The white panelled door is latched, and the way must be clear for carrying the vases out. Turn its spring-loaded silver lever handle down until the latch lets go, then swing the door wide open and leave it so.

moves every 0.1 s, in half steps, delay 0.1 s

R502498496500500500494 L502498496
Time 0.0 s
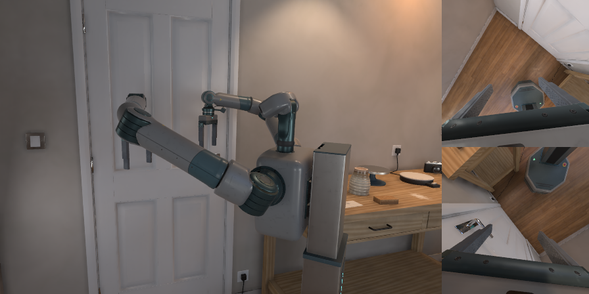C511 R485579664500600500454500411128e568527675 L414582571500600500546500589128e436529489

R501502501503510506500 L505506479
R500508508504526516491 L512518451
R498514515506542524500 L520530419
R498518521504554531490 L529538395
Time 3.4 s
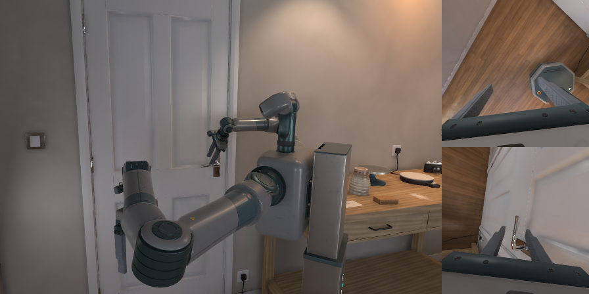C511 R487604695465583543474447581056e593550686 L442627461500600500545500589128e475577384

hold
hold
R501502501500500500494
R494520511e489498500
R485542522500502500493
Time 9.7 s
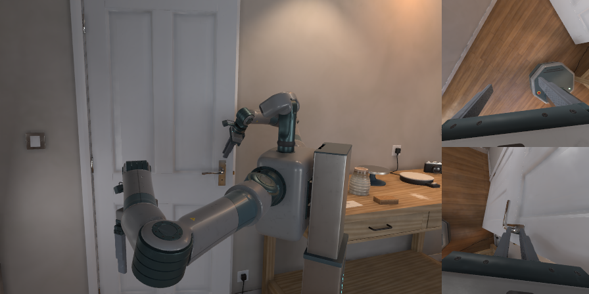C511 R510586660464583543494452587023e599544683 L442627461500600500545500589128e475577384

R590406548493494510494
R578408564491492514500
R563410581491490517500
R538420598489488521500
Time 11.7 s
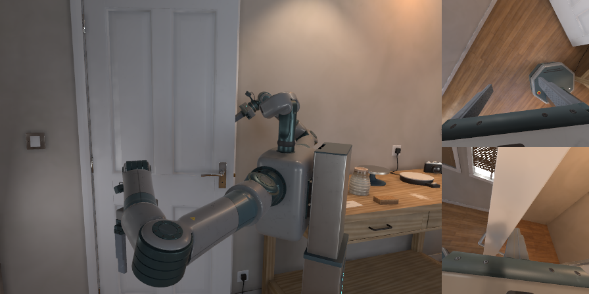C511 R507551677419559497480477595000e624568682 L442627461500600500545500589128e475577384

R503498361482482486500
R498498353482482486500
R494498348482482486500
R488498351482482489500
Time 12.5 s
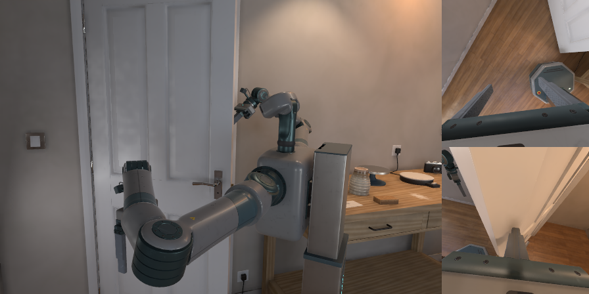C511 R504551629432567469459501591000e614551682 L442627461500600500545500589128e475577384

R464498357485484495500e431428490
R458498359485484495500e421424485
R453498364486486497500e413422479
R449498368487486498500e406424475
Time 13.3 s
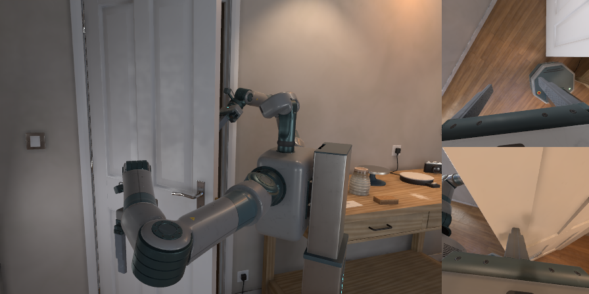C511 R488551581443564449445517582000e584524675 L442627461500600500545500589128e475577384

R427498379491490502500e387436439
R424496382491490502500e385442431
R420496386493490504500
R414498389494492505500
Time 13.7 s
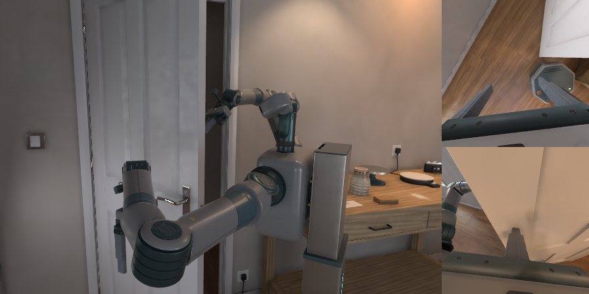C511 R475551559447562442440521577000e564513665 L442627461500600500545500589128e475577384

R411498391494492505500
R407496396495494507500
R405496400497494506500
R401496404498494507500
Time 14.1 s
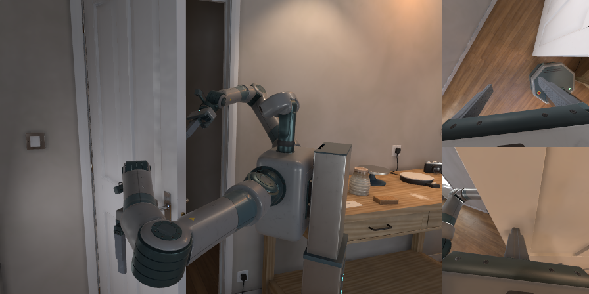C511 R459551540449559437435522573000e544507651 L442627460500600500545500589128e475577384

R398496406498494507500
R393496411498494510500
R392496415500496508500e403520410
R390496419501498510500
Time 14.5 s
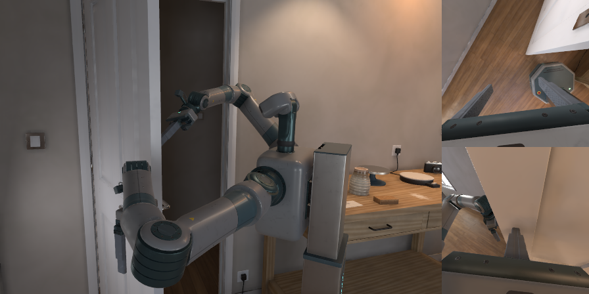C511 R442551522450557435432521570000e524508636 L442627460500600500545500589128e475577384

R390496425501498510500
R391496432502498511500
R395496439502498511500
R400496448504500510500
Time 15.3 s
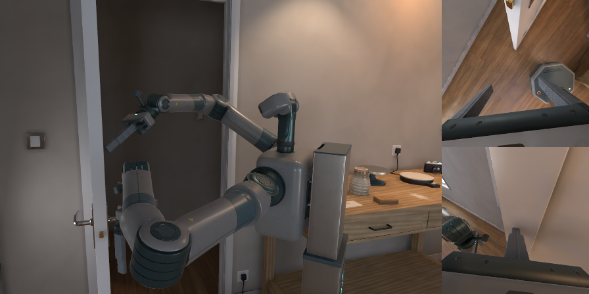C511 R405551498448555435428512568000e497521606 L442627460500600500545500589128e474577384

R432496476504502507500
R440496479504502507500
R448498482503500506500
R457496485503500506500
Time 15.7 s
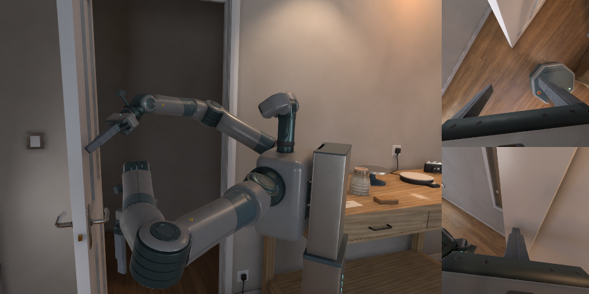C511 R392551493446555437427507568000e491528594 L442627460500600500545500589128e474577384

R465498489
R478498493501502504500
hold
hold
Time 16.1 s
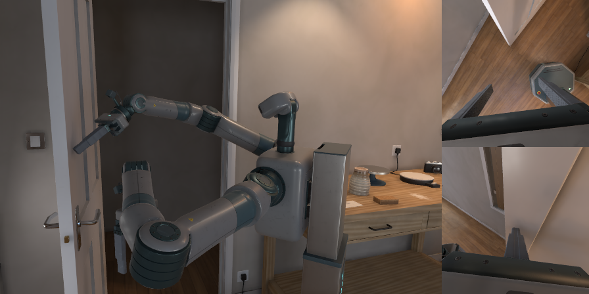C511 R385551491445555437427505568000e488532586 L442627460500600500545500589128e474577384

hold
hold
hold
hold
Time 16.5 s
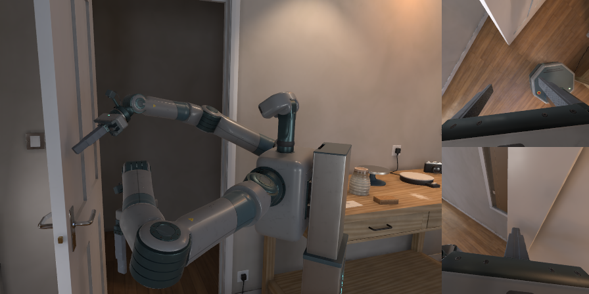C511 R385551491444554438428504569000e488532585 L442627461500600500545500589128e474577384

R506496503
hold
R506496503
hold
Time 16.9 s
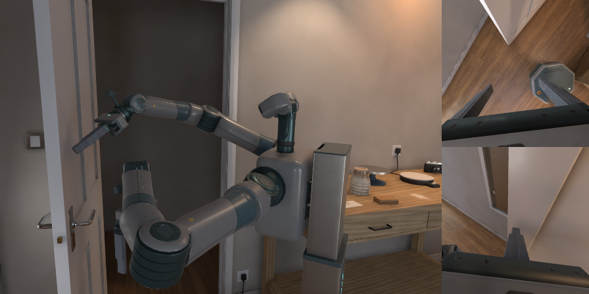C511 R385551491444554438428504569000e488532586 L442627460500600500545500589128e474577384

hold
R531498507
R560498515500500500540
R591496525500500500540
R610496532500500500540
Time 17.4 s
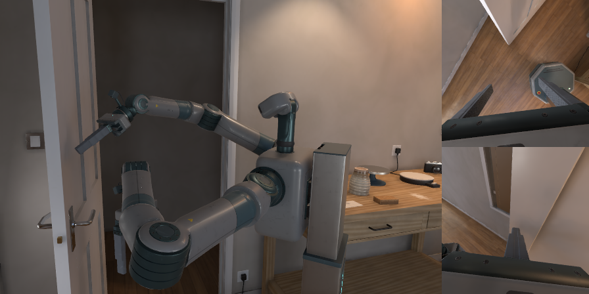C511 R389551491444554438428504569003e490529590 L442628460500600500545500589128e474577384

R620498533500500500540
R619498532500498500540
R606500527501498499540e563438551
R585500522500498497540
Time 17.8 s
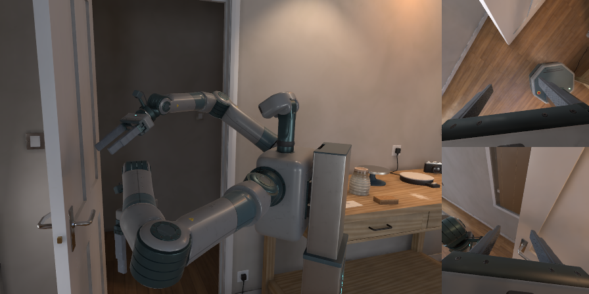C511 R408551497443554438428503569083e501515605 L442627461500600500545500589128e475577384

R553500514501500499516
R528498507
R510500502
hold
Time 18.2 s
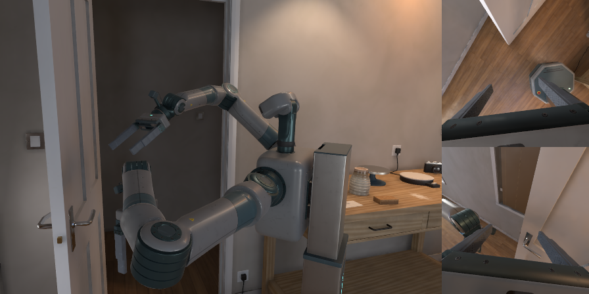C511 R419551500443554438428504569128e509508609 L442627460500600500545500589128e474577384

hold
hold
hold
hold
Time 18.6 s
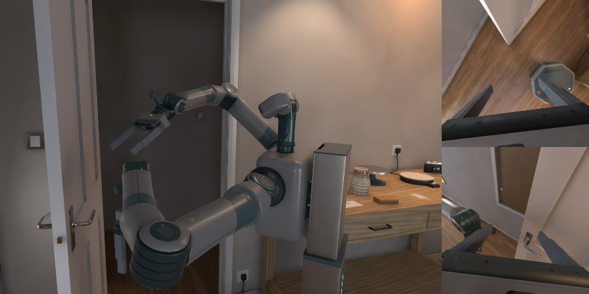C511 R419551500443554438428504569128e509508610 L442627460500600500545500589128e474577384

hold
hold
hold
hold
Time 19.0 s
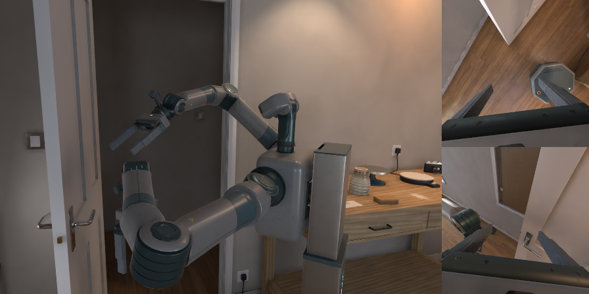C511 R419551500443554438428504569128e509508610 L442627461500600500546500589128e474577384

hold
hold
hold
hold
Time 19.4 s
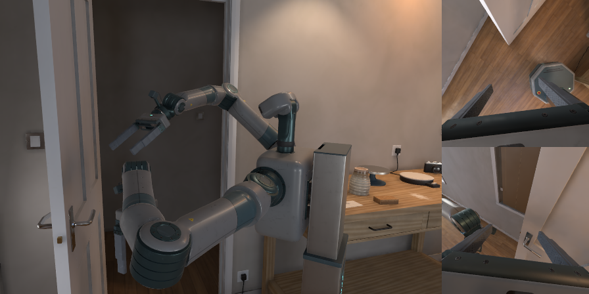C511 R419551500443554438428504569128e509508610 L442627461500600500546500589128e474577384

done
